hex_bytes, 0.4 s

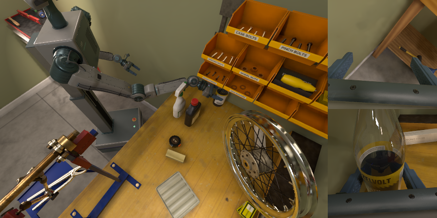R 328 835 619, 89 34 -30, -32 0 -95, 68. L -313 1057 1086, 79 53 -31, -12 -36 -93, 110. Camera 1852, -5 85 53, 100 6 0

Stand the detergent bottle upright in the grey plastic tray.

7F481F7C87A982F8066BD800800800800800800000
